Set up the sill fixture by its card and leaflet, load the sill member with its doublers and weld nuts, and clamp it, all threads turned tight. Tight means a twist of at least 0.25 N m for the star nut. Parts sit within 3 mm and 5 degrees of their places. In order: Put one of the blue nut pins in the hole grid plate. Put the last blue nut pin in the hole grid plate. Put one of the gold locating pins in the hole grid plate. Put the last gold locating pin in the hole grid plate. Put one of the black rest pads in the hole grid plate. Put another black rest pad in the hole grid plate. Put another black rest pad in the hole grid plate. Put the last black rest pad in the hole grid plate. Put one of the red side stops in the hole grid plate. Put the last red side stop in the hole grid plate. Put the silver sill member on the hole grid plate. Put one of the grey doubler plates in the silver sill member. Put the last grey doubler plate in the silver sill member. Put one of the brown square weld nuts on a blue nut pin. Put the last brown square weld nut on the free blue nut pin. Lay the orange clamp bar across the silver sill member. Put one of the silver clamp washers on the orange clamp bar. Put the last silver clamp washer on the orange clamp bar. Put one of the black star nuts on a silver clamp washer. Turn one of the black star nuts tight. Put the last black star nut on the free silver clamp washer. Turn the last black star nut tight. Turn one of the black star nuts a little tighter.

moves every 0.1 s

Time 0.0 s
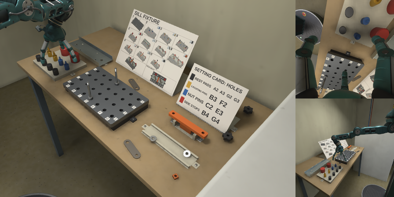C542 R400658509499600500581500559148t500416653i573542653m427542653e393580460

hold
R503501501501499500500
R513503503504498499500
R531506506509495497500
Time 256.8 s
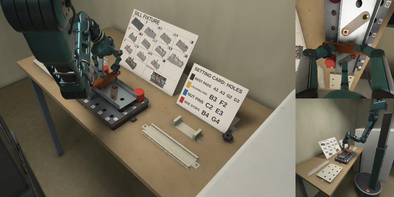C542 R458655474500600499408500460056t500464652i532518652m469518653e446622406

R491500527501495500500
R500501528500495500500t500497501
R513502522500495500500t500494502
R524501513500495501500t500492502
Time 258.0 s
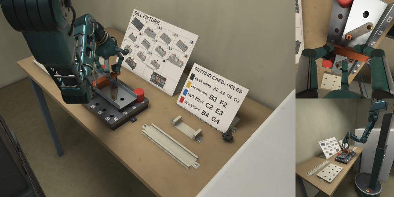C542 R462656472500600500417500444059t500459653i532518652m469518653e448624402

R482501516500495500500t500507499
R486500525501494501500
R497501528500494501500
R508502526500495500500t500494501
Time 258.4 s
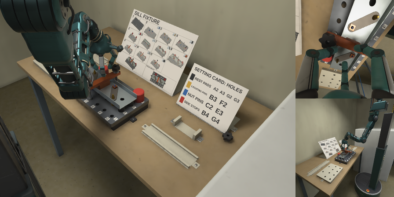C542 R456655478500600500421500439052t500471651i532518652m469518653e447622407

R520502517500496500500t500493502
R528501505501496500500t500491502
R528500490500496500500t500492502
R522500480500496500500t500494501
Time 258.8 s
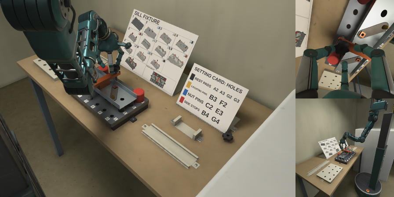C542 R465656482500600500425500434058t500462653i532518652m469518653e450621408

R510501474500496500500t500498500
R499501473500496500500t500501500
R487501481500496500500t500503499
R480501492500496500500t500504499
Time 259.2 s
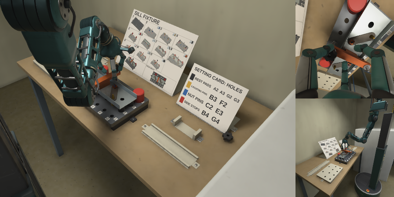C542 R466656472500600500429501429060t500458653i532518652m469518653e450625399

R478501503500496501500t500506499
R479500512500496501500t500506499
R483500522500495501500
R491501527500495500500t500497501
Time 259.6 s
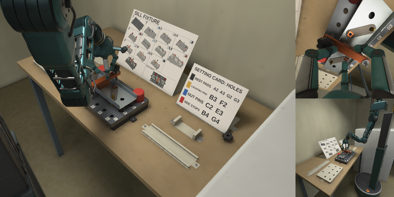C542 R458656474500600500433500426052t500470651i532518652m469518653e448624401

R504502526500495500500t500494502
R517502520500495500500t500492502
R527501509501496500500t500491502
R530500497501496500500t500492502
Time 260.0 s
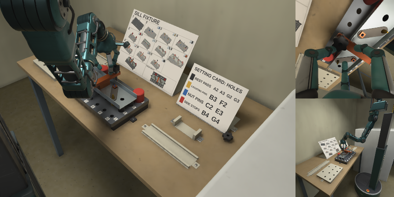C542 R462656482500600500438500421055t500465652i532518652m469518653e450622406

R525500484500496500500t500494501
R517499477500497500500
R510492480t500502500
R505484492500499500500t500504500
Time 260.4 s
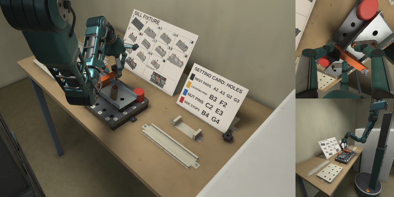C542 R470655474500600500442500419059t500459653i532518652m469518653e453624400

R499486515t500504499
R494494533t500503499
R494499528
hold
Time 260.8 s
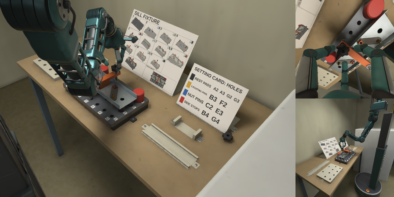C542 R469651483500600500442500418057t500463652i532518652m469518653e453621408

hold
hold
hold
hold
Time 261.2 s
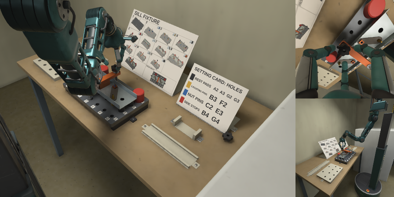C542 R468651482500600500442500418057t500463652i532518652m469518653e453621409

R501502502
hold
hold
hold
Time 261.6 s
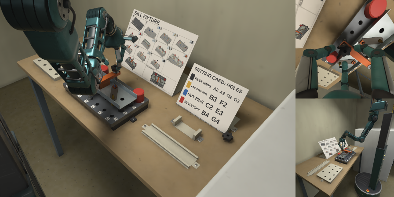C542 R469651483500600500442500418057t500463652i532518652m469518653e453621409

R511496494499504501500t500503500i498499500m503499500
R524492488497508501500t500505500i496498500m504498500
R538496482496510502500
R546504478495510502500m503498499
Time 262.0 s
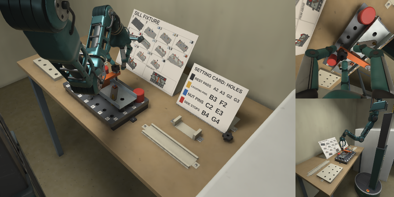C542 R477649479498600497435497424049t500467652i529517652m472516653e456620409

R549509475495511502500t500507498i491495497m509495497
R549511474495511501500t500502499i498499499m503499499
R548513473496511500500t500499501i500500501m499501501
R548513474497510500500t500497501i503502502
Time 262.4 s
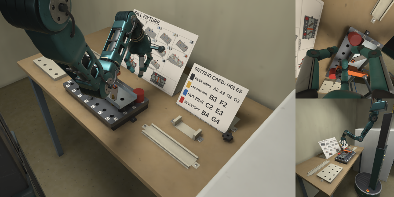C542 R495653469495600491425491434039t500471651i524514651m477513651e464621406

R547513473497510500500
R547513473497510500500
R547513472498510500500
R547513472499510499500
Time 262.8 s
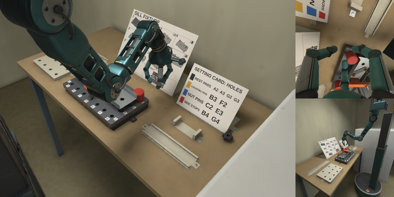C542 R517659456492599488416487448046t500469652i527516653m473515652e472620402

R546512471499510499500
R546512471499510499500
R546512470500510498500
R545512469500510498500
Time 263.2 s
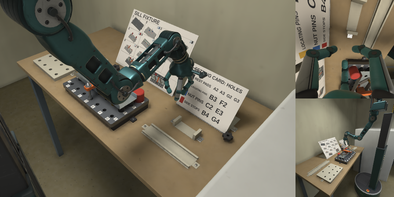C542 R537664444491599489409487461046t500469652i527516653m473516653e479619399

R544512469500510498500
R545511469501509498500
R544511468502509497500
R544511467502509497500
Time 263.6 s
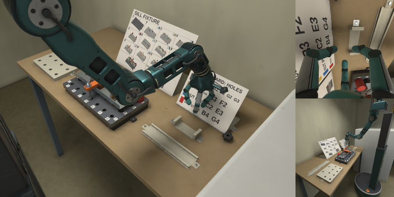C542 R555668431492599491404490474046t500469652i527516653m473516653e488616395

R543511466502509496500
R543511466502509496500
R542513466503509496500
R540514468504509496500
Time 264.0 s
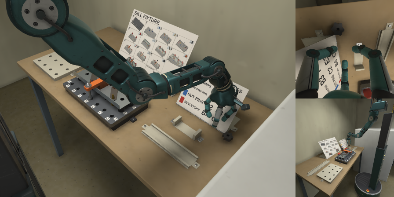C542 R574673417495600496401494487046t500469652i527516653m473516653e498611391

R532516476504508495500
R523517485503506496500
R511512494
R504505499
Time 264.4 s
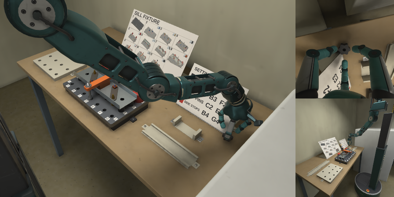C542 R584679409499600500400499496046t500469652i527516653m473516653e506606388

hold
R499500501500500499500
hold
hold
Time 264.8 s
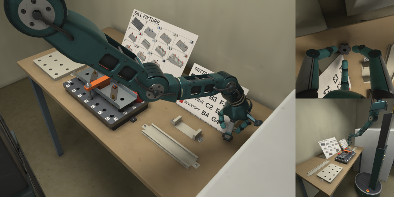C542 R584680409500600500400500496046t500469652i527516653m473516653e505606388

R500505500
R500510501
R500514501
R500514501
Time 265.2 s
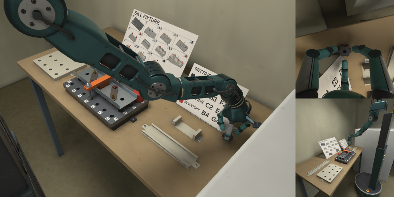C542 R584683410500600500400500496046t500469652i527516653m473516653e507605389

R500513500
R500510500
hold
R500502500
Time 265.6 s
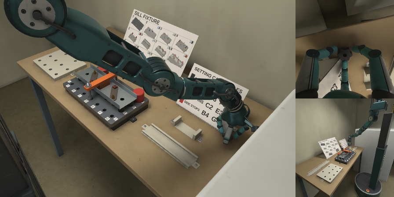C542 R584687409500600500400500496046t500469652i527516653m473516653e509602390

hold
Rt500502500i497498500m502499500
Rt500504500i495497500m504497500
Rt500504500
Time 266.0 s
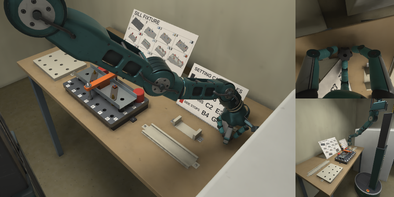C542 R584687410500600500400500496042t500471652i525514653m474515653e509602390

Rt500504500i495497500m504497500
Rt500504500i495497500m504497500
Rt500504500i495497500m504497500
Rt500504500i495497500m505497500
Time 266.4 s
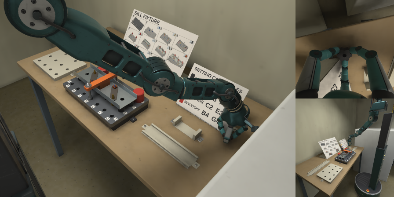C542 R584687409500600500400500496032t500475652i520512653m479512653e509602390

Rt500502500i499500499m500500499
Rt500505498i492495496m508496496
Rt500510495i485491491m515492492
Rt500515493i480488488m520488489
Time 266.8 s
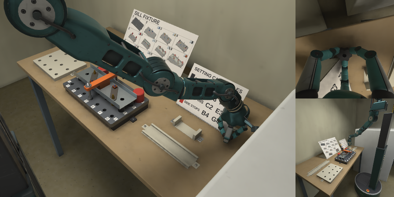C542 R584687410500600500400500496028t500477652i518511652m480511652e509602390

Ri480489489m519489490
Ri481489490
Rt500513494
hold
R500499500
R499492500500499500500
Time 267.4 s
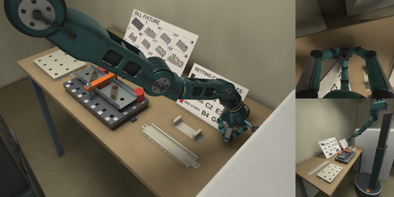C542 R584687410500600500400500496027t500478651i518510652m481511652e509602390

R496485501499498500500
R484481507498496501500
R471480514497493502500
R460483521497490503500
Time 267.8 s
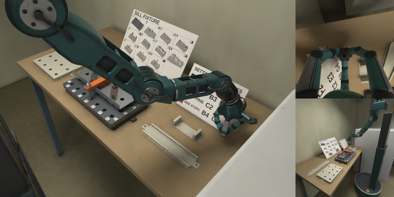C542 R580681411499600498400499491027t500478651i518510652m481511652e500611389

R454487526497489503500
R452490528498489502500
R452491527499488502500
R451490527499488502500
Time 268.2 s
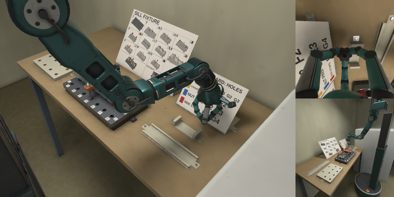C542 R558674423497600495404496474027t500478651i518510652m481511652e485619390

R451490526499488502500
R450489525499487502500
R450489524499487502500
R450489524499487502500
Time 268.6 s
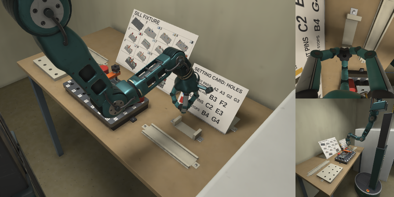C542 R538669434497600492410494456027t500478651i518510652m481511652e473624389

R450489523500487502500
R449489522500486501500
R449488521500486501500
R449487520501486502500
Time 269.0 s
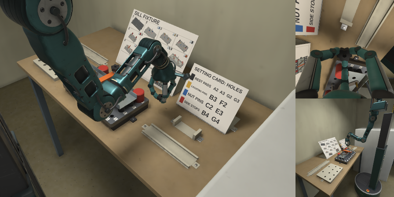C542 R517664443498600492421493440027t500478651i518510652m481511652e464627388

R449487519501485502500
R448487517501485501500
R447487514501485501500
R446487512501485501500
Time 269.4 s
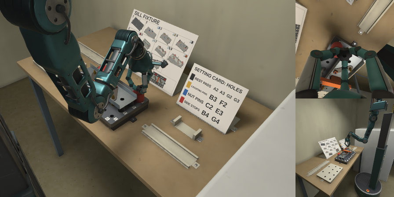C542 R498659449499600492433494426027t500478651i518510652m481511652e458628387

R446488510501484501500
R446488509502483501500
R446489508502483502500
R445490507502483502500
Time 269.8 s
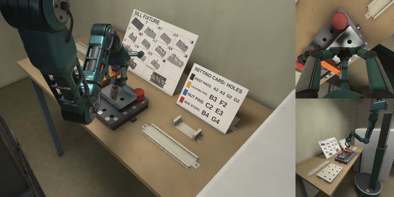C542 R472653453500600495455495411027t500478651i518510652m481511652e452629385

R445491507502483501500
R445493506503482501500
R447495505503482501500
R459501504502485501500
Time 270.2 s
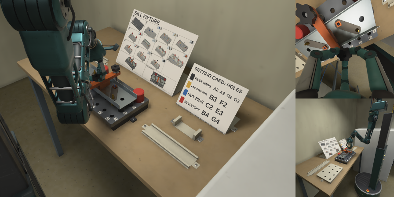C542 R450650456501600499480499402027t500478651i518510652m481511652e448629384

R472506503501489501500
R487506501501494501500
hold
R500501500
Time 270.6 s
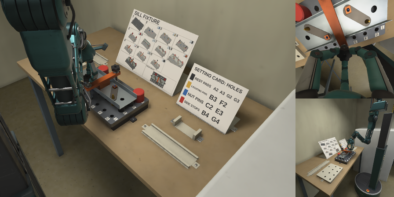C542 R442652457501600500490500400027t500478651i518510652m481511652e447629383

R500500500500500501500
hold
R500500501
R500501501
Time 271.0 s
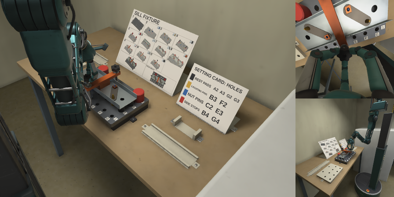C542 R442652457500600500490500400027t500478651i518510652m481511652e448629383

hold
R499502500
R498504500
R499505500
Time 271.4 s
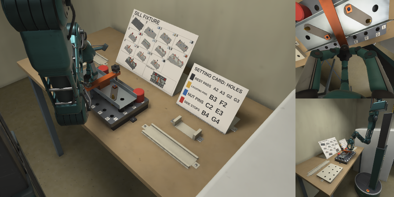C542 R442652457500600500490500400027t500478651i518510652m481511652e447629383

R500505500
R500505500
R500506500
R500506500
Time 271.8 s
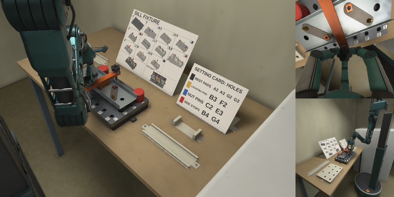C542 R442655457500600500490500400027t500478651i518510652m481511652e448629382

R500505500
R500505500
hold
R500500500
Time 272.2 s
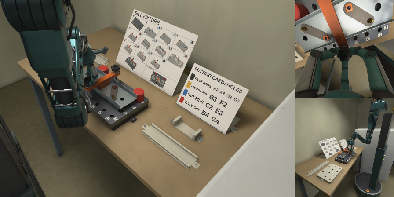C542 R442656457500600500490500400027t500478651i518510652m481511652e448629381

Rt500513494i481490490m519491491
R500501501
hold
hold
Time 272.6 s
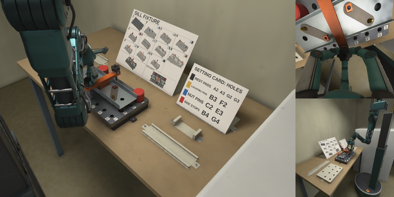C542 R442656457500600500490500400027t500478651i518510652m481511652e448629381

hold
R500501501500522500500
R500501501500544500500
R499501501501555500500i481490490m519491491
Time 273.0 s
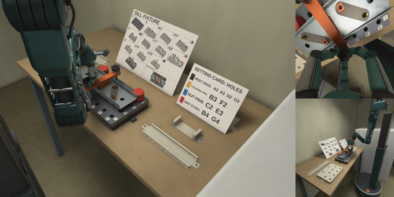C542 R442656457500600500462499408027t500478651i518510652m481511652e447629383

R499500501501553499500t500510496i485492493m514493493
R500500501500534499500t500503499i495497498m505498498
R500500501500514500500t500499500i501500500m499500500
Rt500499500m499501500
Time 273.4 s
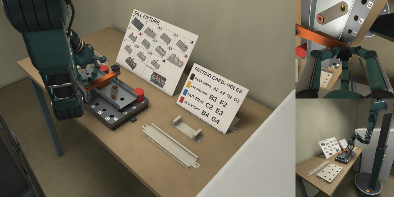C542 R442656457500600500422500438029t500477652i519511652m480511652e444628389

Rt500498500i501501500m498501500
Rt500498500i501501500m498501500
Rt500494500i506503500m495503500
Rt500489500i512507499m490505500
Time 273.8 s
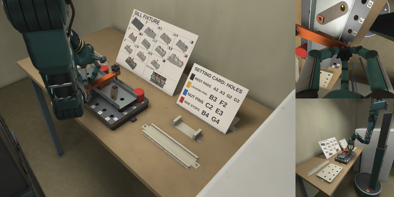C542 R442656457500600500422500438035t500474652i522513653m478513652e444628389

R500501500
Ri507504500
hold
Rt500499501
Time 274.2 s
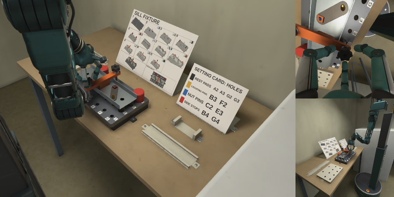C542 R442656457500600500422500438056t500464652i532518652m469518652e444628389

R499500499
R493499496
R489497491
R495498483500499500500
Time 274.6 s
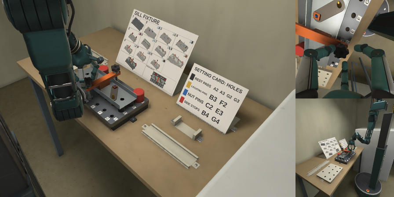C542 R439655455500600501422500438057t500463653i532518652m469518652e443628388

R503500478500497500500
R498501476499496500500t500503499
R487501479499496500500
R479501489499497500500t500506498
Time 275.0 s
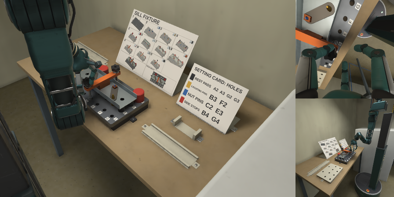C542 R437655446500600500425500434059t500459653i532518652m469518652e445629381

R476501501500497500500t500507498
R478500514501496501500t500507499
R482500523501495501500
R494501526500495500500
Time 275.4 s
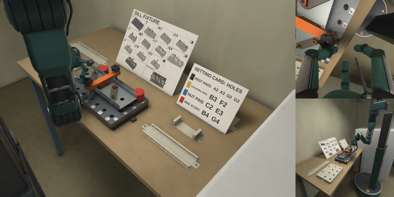C542 R430655450500600500428500431051t500471651i532518652m469518652e442628384

R505501526500495500500t500494502
R518501518500496501500t500493502
R526501507500497501500t500492502
R527501493500497500500t500492501
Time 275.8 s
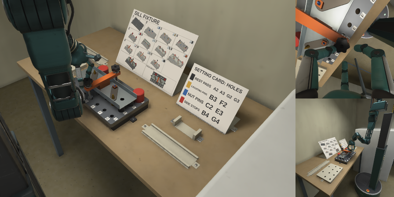C542 R436655456500600500432500427056t500465652i532518652m469518652e443628388

R523501483500496500500t500494501
R513501475500496500500
R502501473500497500500
R489501479500497499500t500504500
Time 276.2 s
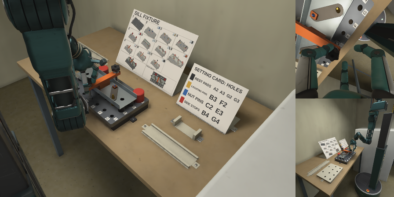C542 R441655447500600501435500424060t500457653i532518652m469518652e447629379

R480501488499497499500t500505499
R476501500499496500500t500507499
R475500511500496501500t500508499
R478500523501495502500
